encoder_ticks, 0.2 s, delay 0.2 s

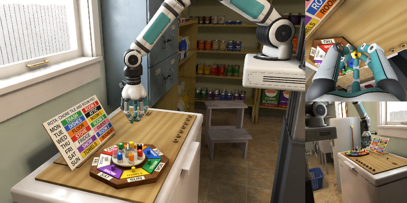R joints -26 49 91 0 40 -155, 585 254 138, 0 0 -100, -100 -2 0, 22, tips 0 -20 146, 18 -6 146, 10 15 146, -11 16 146, -18 -6 146. Torso joints 861. Base. Camera 162 1226 568, 31 -89 -32, -94 -33 -1
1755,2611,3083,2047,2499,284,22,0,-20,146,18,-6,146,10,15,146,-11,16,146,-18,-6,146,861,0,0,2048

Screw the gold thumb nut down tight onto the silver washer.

1652,2622,3014,2050,2558,159,7,0,-10,142,7,-2,140,2,3,139,-4,6,140,-5,-2,140,861,0,0,2048
